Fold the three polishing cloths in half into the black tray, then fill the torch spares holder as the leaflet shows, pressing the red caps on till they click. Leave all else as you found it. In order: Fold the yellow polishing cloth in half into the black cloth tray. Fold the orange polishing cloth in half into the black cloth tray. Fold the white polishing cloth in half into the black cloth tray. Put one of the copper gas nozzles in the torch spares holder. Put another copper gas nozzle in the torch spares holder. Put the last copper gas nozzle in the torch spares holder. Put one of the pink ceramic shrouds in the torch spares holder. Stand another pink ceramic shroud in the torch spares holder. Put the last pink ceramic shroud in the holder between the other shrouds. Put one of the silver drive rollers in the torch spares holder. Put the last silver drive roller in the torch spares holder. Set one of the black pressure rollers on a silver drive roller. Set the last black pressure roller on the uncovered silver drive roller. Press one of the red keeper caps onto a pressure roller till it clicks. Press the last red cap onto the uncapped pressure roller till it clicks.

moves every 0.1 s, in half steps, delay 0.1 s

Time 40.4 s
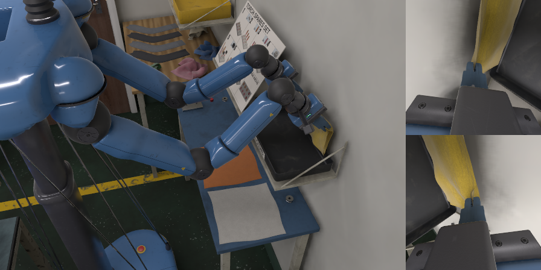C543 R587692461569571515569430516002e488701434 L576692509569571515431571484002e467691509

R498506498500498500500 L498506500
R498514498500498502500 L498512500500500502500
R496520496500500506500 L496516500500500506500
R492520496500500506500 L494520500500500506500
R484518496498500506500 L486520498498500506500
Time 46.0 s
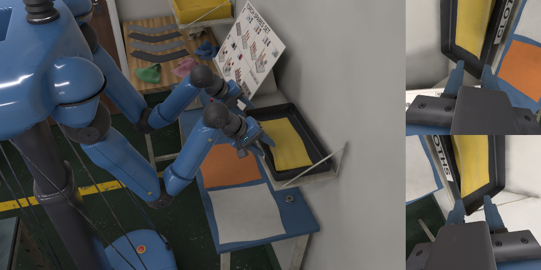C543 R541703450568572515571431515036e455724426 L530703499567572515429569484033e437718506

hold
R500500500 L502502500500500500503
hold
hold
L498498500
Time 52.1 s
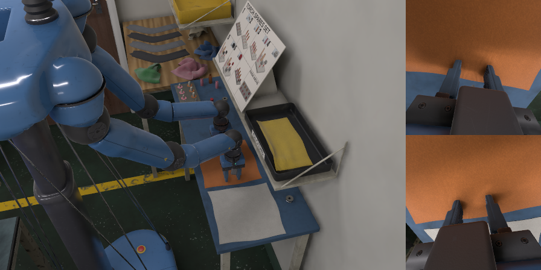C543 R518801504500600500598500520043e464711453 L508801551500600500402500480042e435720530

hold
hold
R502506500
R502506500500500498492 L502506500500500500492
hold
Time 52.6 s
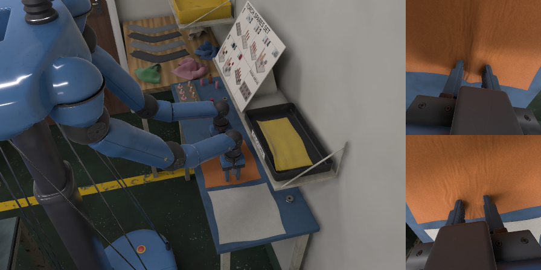C543 R518801504500600500598500520030e464711453 L508801551500600501402500480029e434720530

R504506500502500500492 L500506500498500500492
hold
R502508500500500498492 L500504502500500500492
hold
R502506500500500500500 L502506500
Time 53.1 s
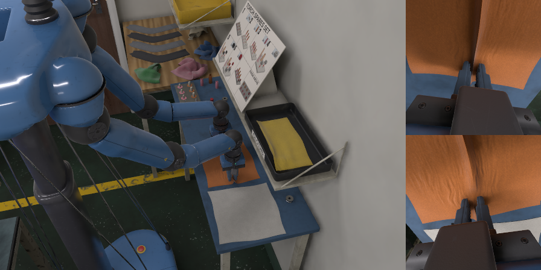C543 R518801504500600500598500520015e464712453 L508801551500600500402500480014e434720530

hold
R502508500500500500494 L502506502500500500494
hold
hold
hold
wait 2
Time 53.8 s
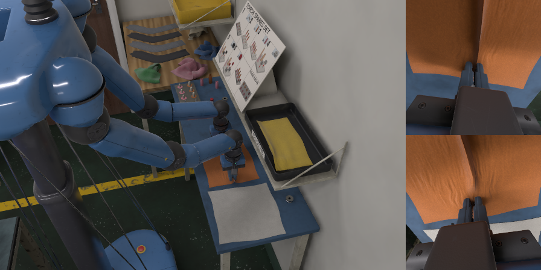C543 R518801504500600500598500520008e465711453 L508801551500600501402500480007e434720530

hold
hold
hold
hold
R500510498
hold
R500508498
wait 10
R500510498
hold
R500508498
hold
hold
hold
hold
hold
hold
hold
R500510498
hold
R500508498
hold
hold
hold
hold
hold
hold
hold
R500510498
hold
R500508498
hold
hold
hold
hold
hold
hold
R500510498
hold
R500508498
hold
hold
L500506500500500500495
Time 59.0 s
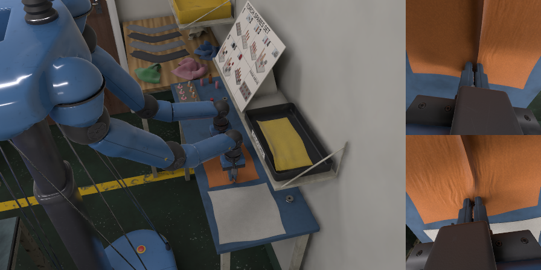C543 R518801504500600500598500520008e464711453 L508801551500600501402501480006e434720530

hold
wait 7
L500504500
R500506498 L500502500
R500504498
R500504498500500500495 L500500500
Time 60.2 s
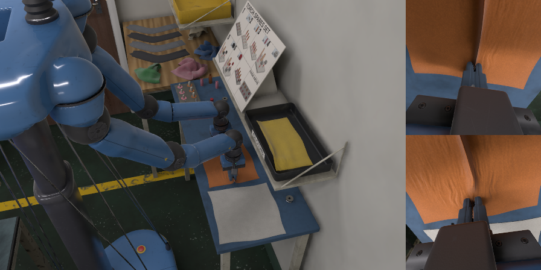C543 R518801504500600500598500520007e464711453 L508801551500600501402501480002e434720530

hold
hold
R498504498 L500500502
hold
hold
hold
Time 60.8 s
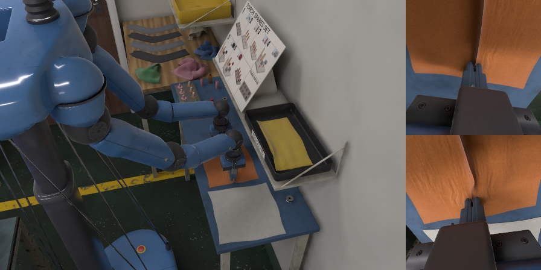C543 R518801504500600501598500520002e464712453 L508800551500600500402500480002e434720530

hold
R496494498500500496500 L498492500500500496500
R494484496500500490500 L498482498502500490500
R492468496502500484500 L496468498504500484500
R490456496504500480500 L492456496504500480500
R488452494504500480500 L488450496504500480500
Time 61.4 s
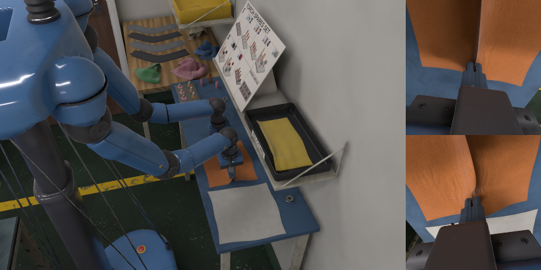C543 R517796504509600502597491520002e458717449 L508795551509600502403509480002e428723528

R488450494504500478500 L488450496504500480500
R490448496504500478500 L490450498504500478500
R492448496504500478500 L492448498506500478500
R492446492504500478500 L492446494506500478500
R492444488504500478500 L492444490504500478500
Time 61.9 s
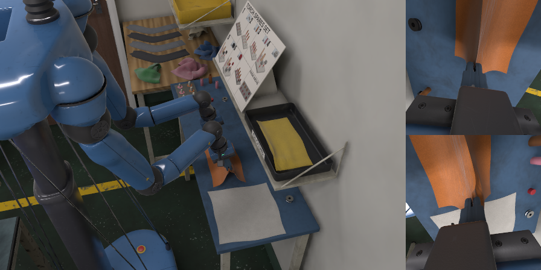C543 R514781502529595506593470520002e445724439 L505781550529595506407530481002e412728524

R494442484506500478500 L492442486504500478500
R494442480506500478500 L496442482506500476500
R496442478504500478500 L498442480506500478500
R500442478504500478500 L500440478504500480500
R504442478504500480500 L504440478504500480500
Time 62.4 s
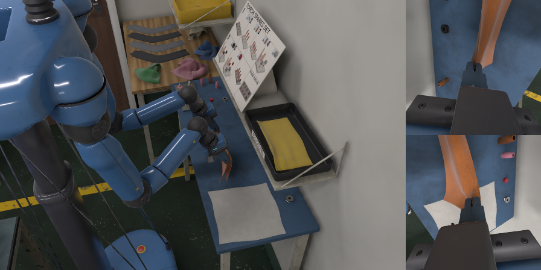C543 R513765498549587510585450518002e436728431 L503765545549587510415550482002e400730520

R508442478502502482500 L504444480504500482500
R510442476502502482500 L506444478504500484500
R510442474504500484500 L508442476504500484500
R512442470504498484500 L510442472504498484500
R514444468502500484500 L510444468504498484500
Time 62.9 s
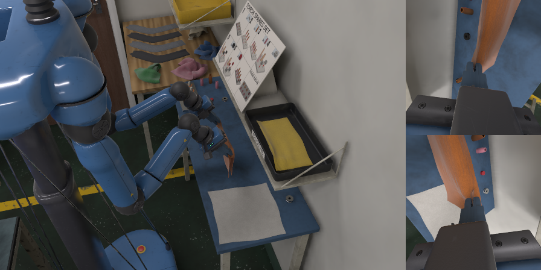C543 R515749491562577513576436516002e431730425 L505748539562577513424563484002e395731519

R514444464502500486500 L512444466504500486500
R514442464502500486500 L512442466502500488500
R512444464502500488500 L512442466502498488500
R512444464502500488500 L512444464502498488500
R514442462502500488500 L512444464502500488500
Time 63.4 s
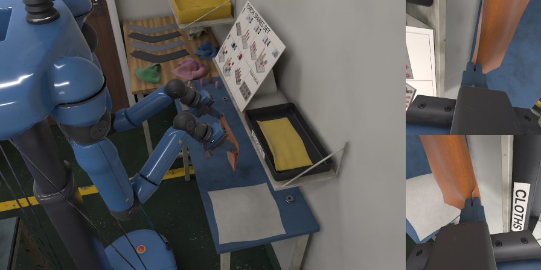C543 R518733481571568516567427515002e429730420 L508733529571568516433573485002e395731518

R514442464502500490500 L512442466502500490500
R512444466502500492500 L510442468502500492500
R512444468500500492500 L512442470502500494500
R514440470500500492500 L514442472502500494500
R518438470502502494500 L516438474502500494500
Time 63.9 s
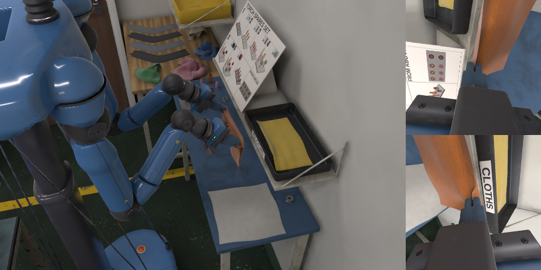C543 R521717472577562517560422514002e429730420 L511717520577562517439578486002e403730517

R520438472502502494500 L520438476502500494500
R522438474500500494500 L522438476502500494500
R524438474500500494500 L524438476502498494500
R528440474 L528440478
R530444476500502496500 L530444480502500498500
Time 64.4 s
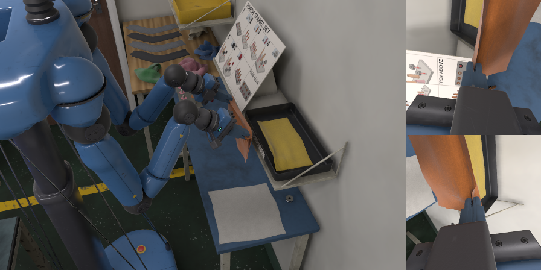C543 R527700465580558518556418513002e438729425 L517700513580558518444582487002e417727513

R530448478 L530450480502500498500
R530456478500500498500 L532456480
R534462478 L534462482
R542468480500502502500 L542468484500500502500
R550472483498502504500 L550472487500500504500
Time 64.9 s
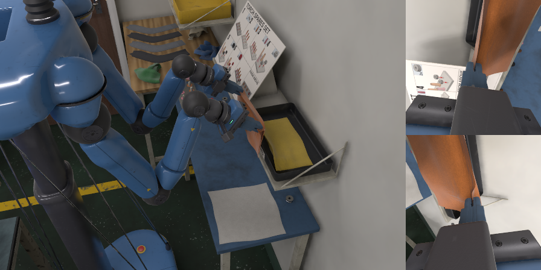C543 R536688459580557518555418513002e452725430 L525687507580557518445582487002e433721508

R560476487498500506500 L560476491498500506500
R564480489498500506500 L564480493498500508500
R552486493498500506500 L552486495
R534492496 L534492500500500504500
R514496496500502502500 L514496502
